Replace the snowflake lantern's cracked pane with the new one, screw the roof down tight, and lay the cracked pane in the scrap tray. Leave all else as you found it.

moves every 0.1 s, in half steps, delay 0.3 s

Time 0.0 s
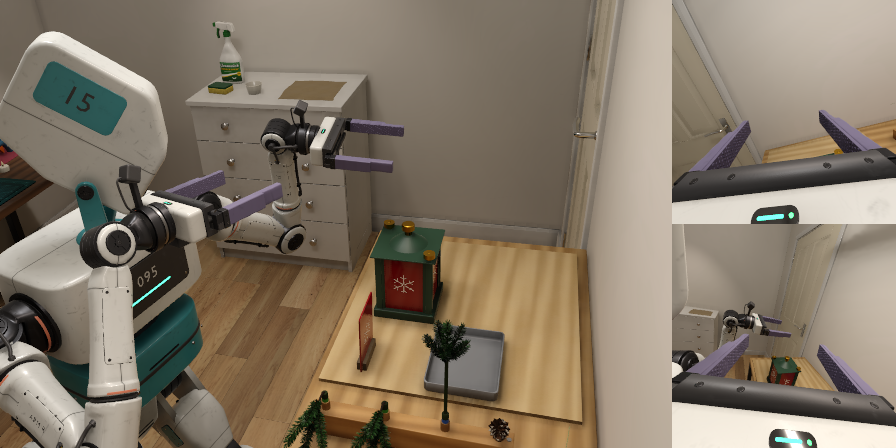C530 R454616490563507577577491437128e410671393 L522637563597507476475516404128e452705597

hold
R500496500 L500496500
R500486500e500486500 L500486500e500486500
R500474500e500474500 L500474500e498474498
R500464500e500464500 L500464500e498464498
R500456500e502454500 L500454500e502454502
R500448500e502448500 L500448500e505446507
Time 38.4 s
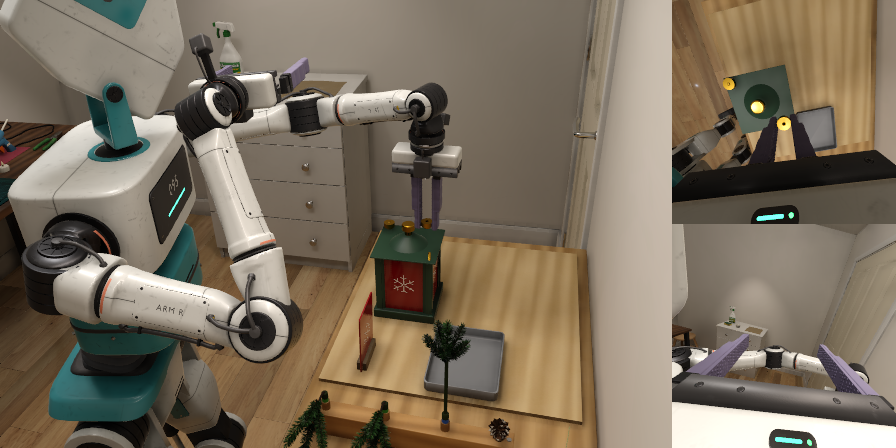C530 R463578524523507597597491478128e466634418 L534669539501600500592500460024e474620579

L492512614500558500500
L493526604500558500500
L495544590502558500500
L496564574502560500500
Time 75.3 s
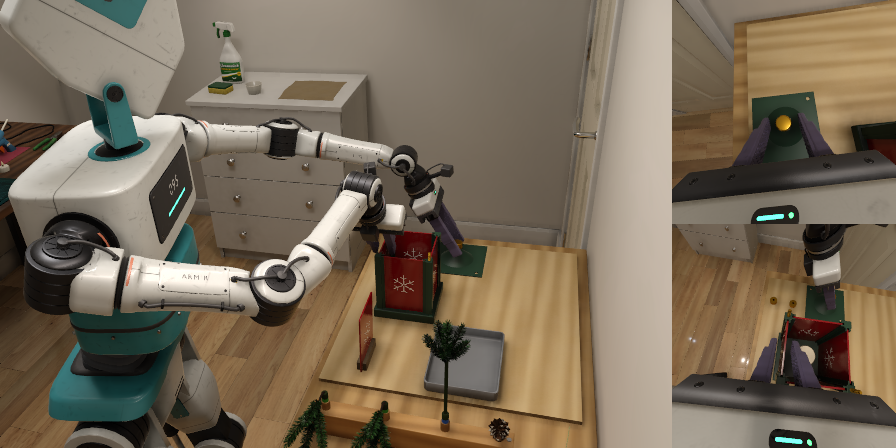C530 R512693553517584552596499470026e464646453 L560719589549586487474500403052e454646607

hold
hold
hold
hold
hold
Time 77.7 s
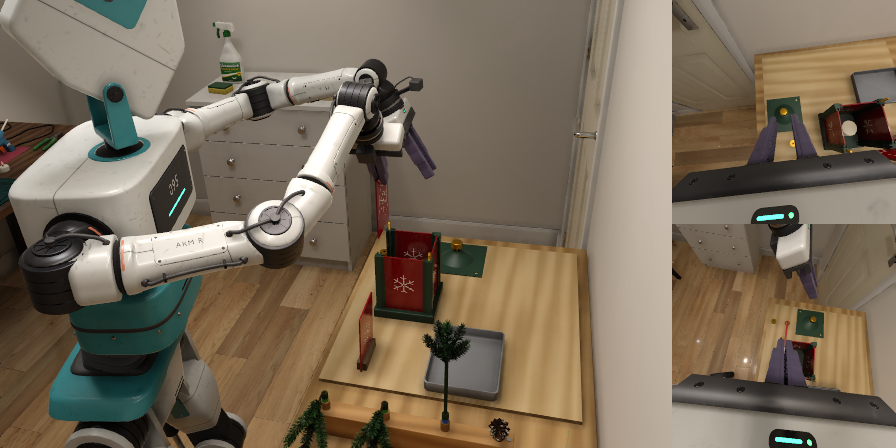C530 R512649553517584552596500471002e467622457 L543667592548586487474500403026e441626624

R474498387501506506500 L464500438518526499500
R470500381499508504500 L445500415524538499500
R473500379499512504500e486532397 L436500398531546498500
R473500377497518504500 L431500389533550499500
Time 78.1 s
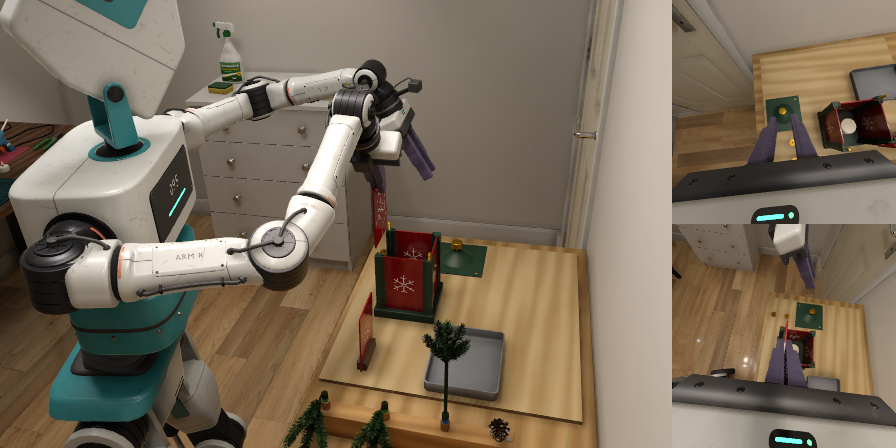C530 R510649540517583552595500469002e469626444 L541667589548587487470503405026e441626624

R475498377495522503500 L431500389532550501500
R475498377495524503500 L433504391530552504500
R475500377496526501500 L435506392529552506500e555488453
R475498377498528500500 L437514390529552510500
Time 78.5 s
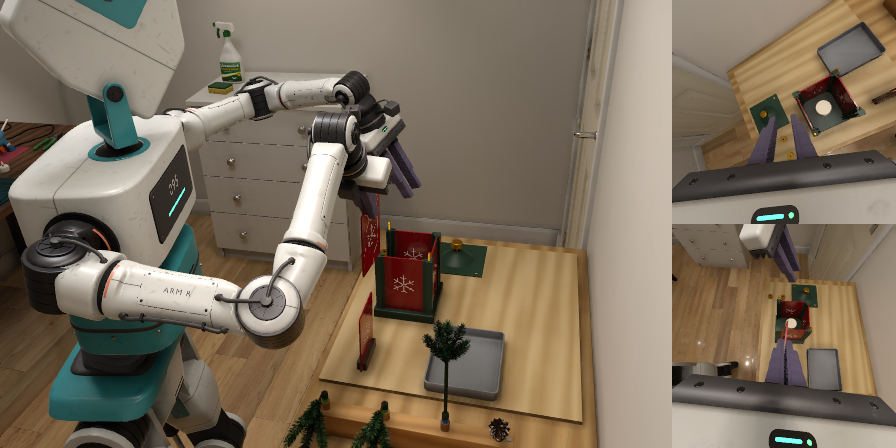C530 R504649514521584551591502459002e467633420 L528667567546588492441523423026e443626622

R475498375498528502500 L443522387526554516500
R477500376498528502500 L451536388523554523500
R477500378498528500500e430508421 L457544389520556529500
R477498378500528498500 L461552387518558533500
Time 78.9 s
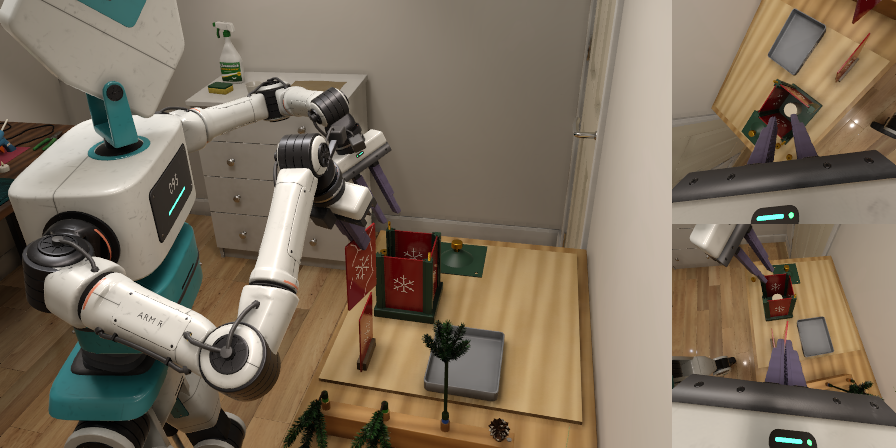C530 R499648486530584544581501442002e457634399 L514668543540592496416535459026e456624612

R476498383500526498500 L465554392513556534500
R481498406500520498500 L472546413508544529500
R489498438500514500500 L480532441503530521500
R494498469498508500500 L490516470498516512500
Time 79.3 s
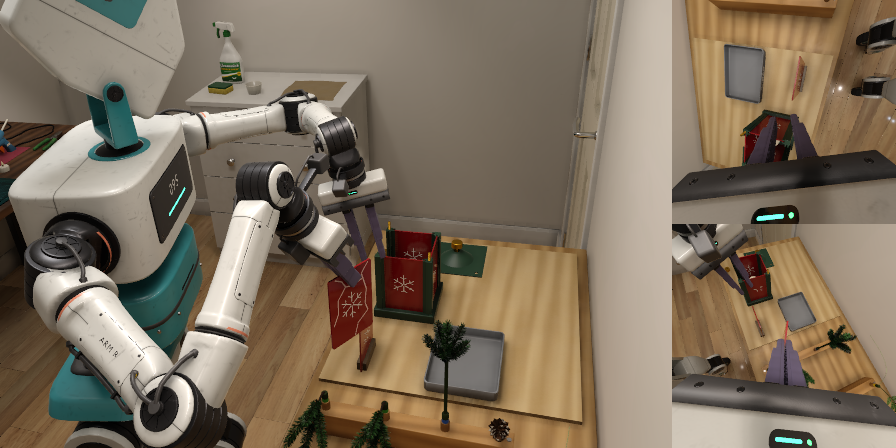C530 R494648459540584536567500426002e441636380 L504678517518598499402518505026e471625589

hold
L502500500
hold
hold
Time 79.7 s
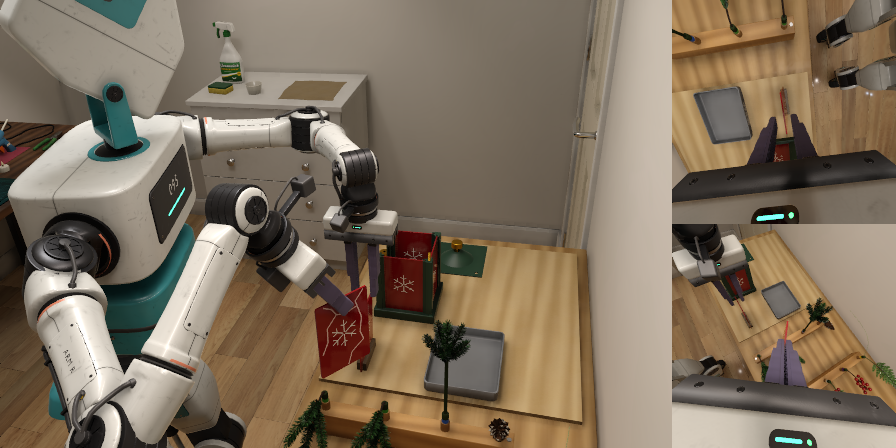C530 R491648444545584532558500418002e429635371 L500685503500600501404500530026e475628573

hold
L496524499500500500504
L492548501
L494556501500498498500
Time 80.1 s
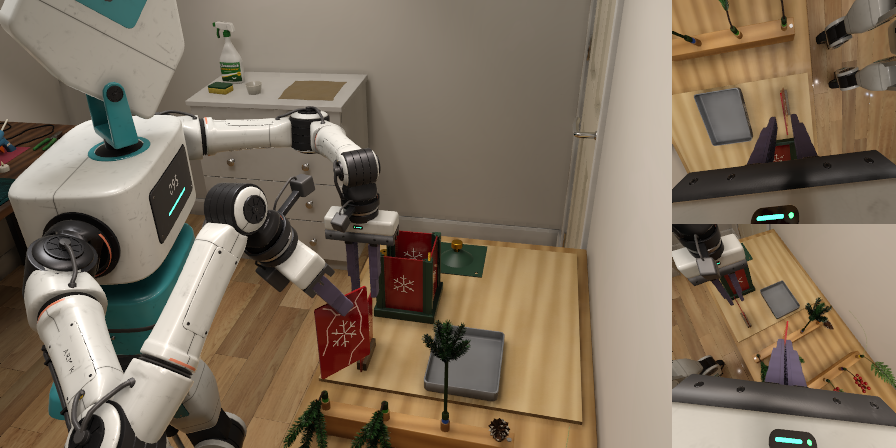C530 R491648444545584531558499418002e429635371 L500685503500600500405500530026e475628574

L498552502
L498540502500500500500
L500528500
hold
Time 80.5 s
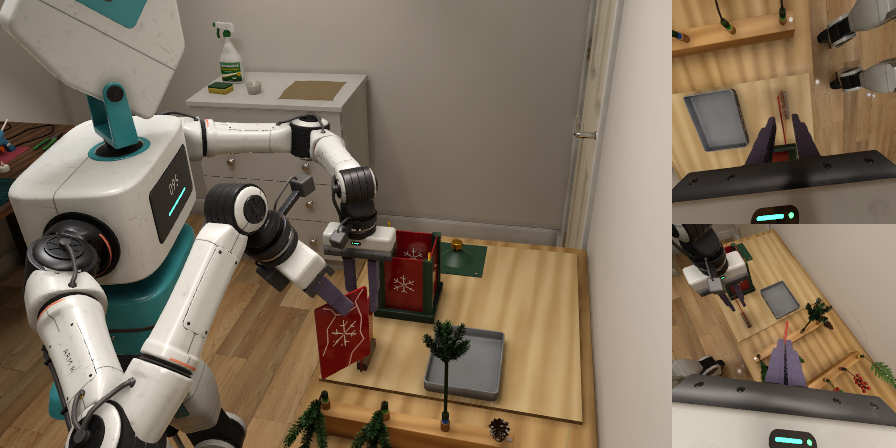C530 R491648444545584531558499418002e429635371 L499695503501600500404501529030e475632574

L500504500
L500500500500500500470
hold
hold
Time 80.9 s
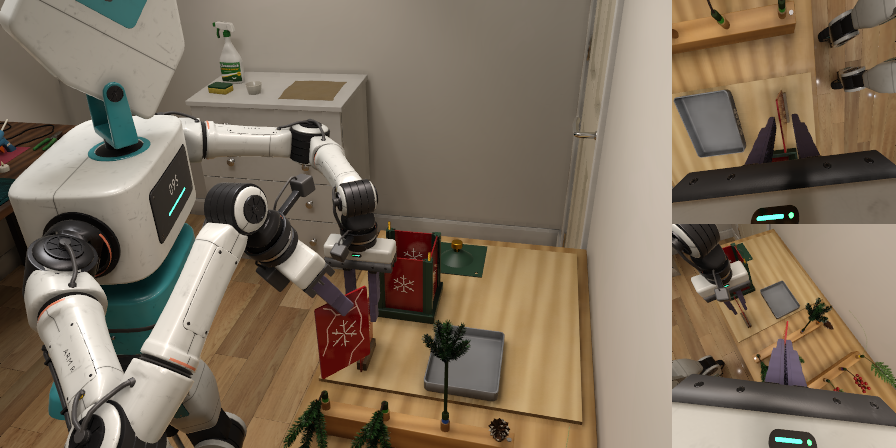C530 R491648444545584531558499418002e429635371 L499701503500600500404500529030e474635574

hold
hold
hold
hold
hold
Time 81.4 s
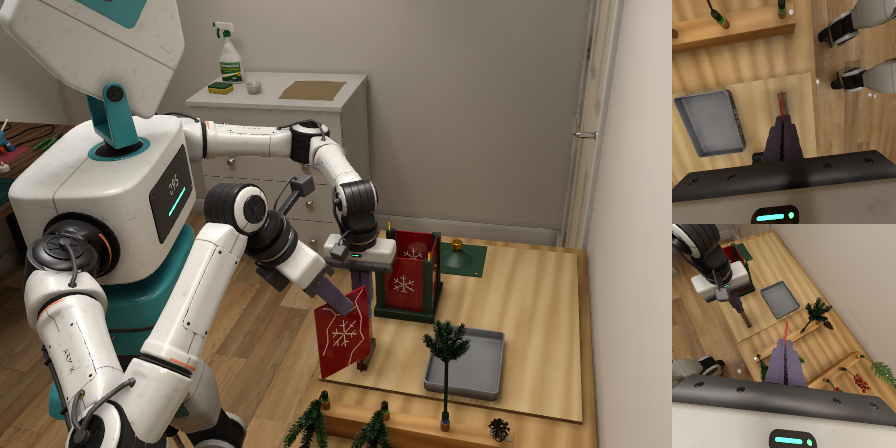C530 R491648444545584531558499418002e429635371 L499700503500600500404500529002e474635574

L500488500
L500474500
L500470500
L500466502
L501444506
L504418513
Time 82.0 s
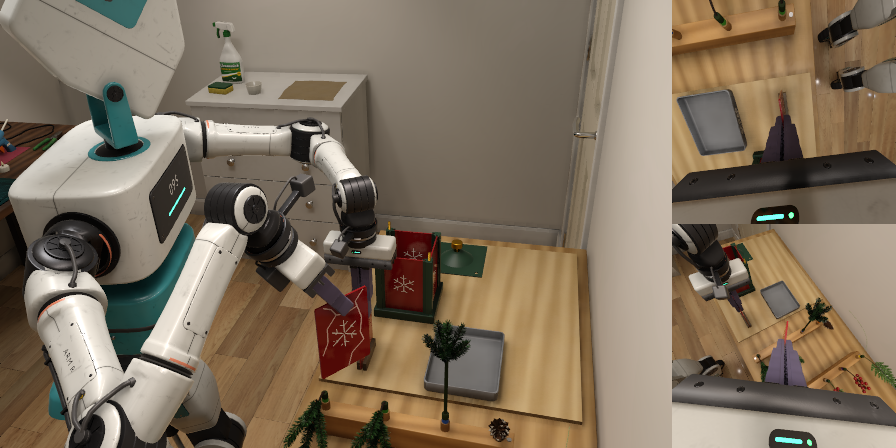C530 R491648444545584531558499418002e429635371 L499698503500600500404500529002e474634574

L506396517
L505384521e499418510
L507386525e492398517
L509396534e483400522
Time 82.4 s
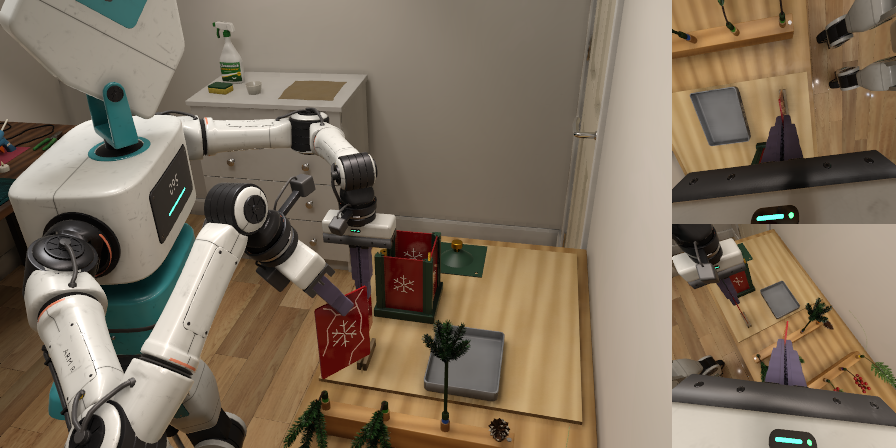C530 R491648444545584531558499418002e429635371 L499685505501600500404501529002e475628576

L515418551e480428529
L522444572e477464547
L527474593e475490561
L531496607e468492570
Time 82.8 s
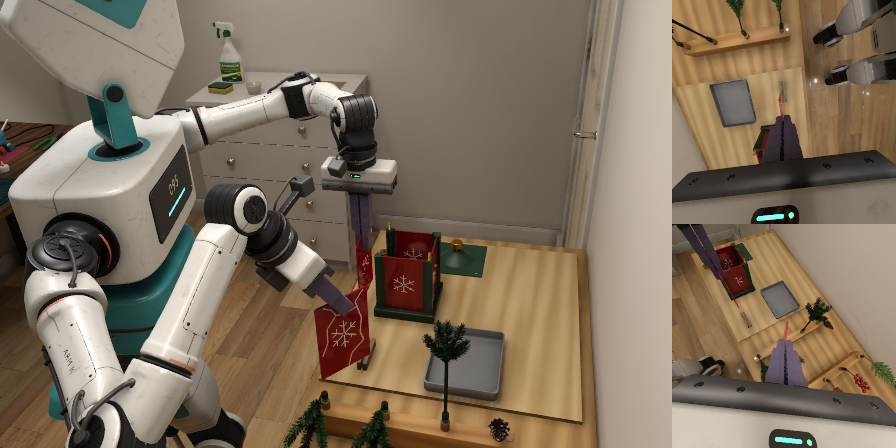C530 R491648444545584531558499418002e429635371 L501660511501600500404501529002e473608579

L532506614e466496568
L533506612e467506562
L526506590
L518506561
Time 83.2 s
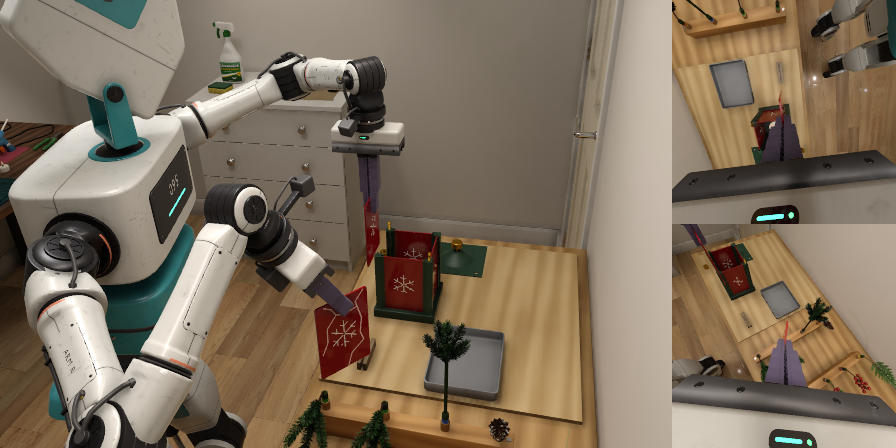C530 R491648444545584531558500418002e429635371 L506653530500600500404500529002e467603592

L510504532
hold
hold
hold
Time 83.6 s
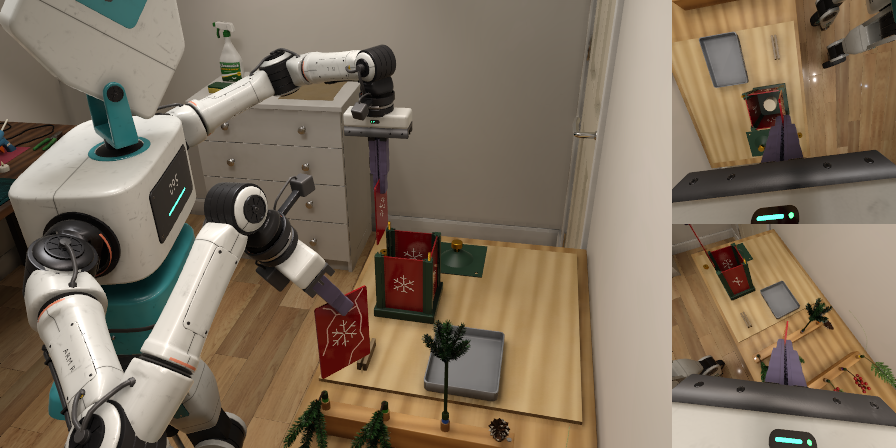C530 R491648444545584531558499418002e429635371 L512654550500600499404500529002e461605603

hold
L500510498
L500520498500498500500
L500524500
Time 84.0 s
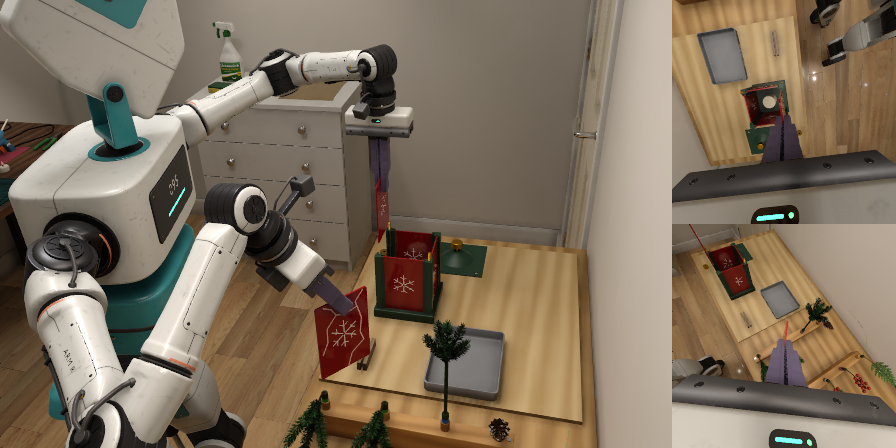C530 R491648444545584531558499418002e429635371 L512654552500600500404500529002e460605604

L500522500
L500520500
L500516500
hold
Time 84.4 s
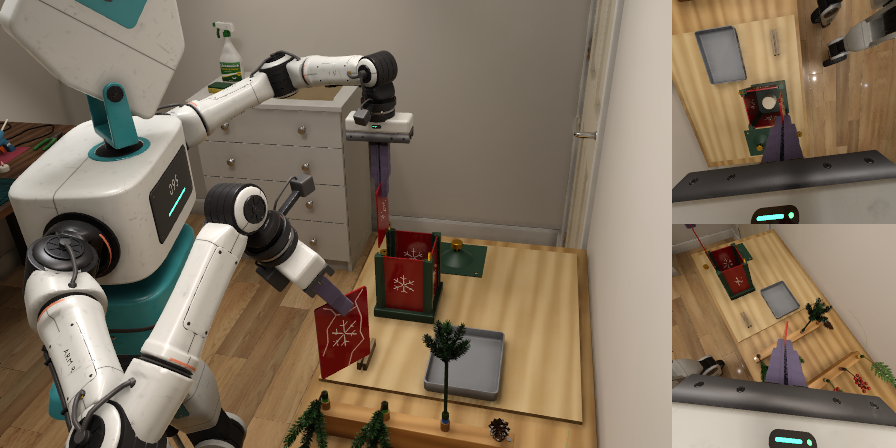C530 R491648444545584531558499418002e429635371 L512658551500600500404500528002e460606604

hold
hold
L500514500
L500530500
